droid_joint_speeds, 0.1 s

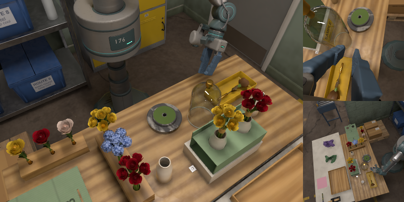R joints -29 49 96 -47 46 -18, 606 170 162, 26 -46 -85, -95 4 -31, 25. Torso joints 341. Base. Camera 1134 -399 883, -54 32 -78, 52 85 -1

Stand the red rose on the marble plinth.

[0.43, -0.58, 0.81, -0.19, -0.61, 0.31, 0.69, 0.000, 0.000, 0.000, 0.00]
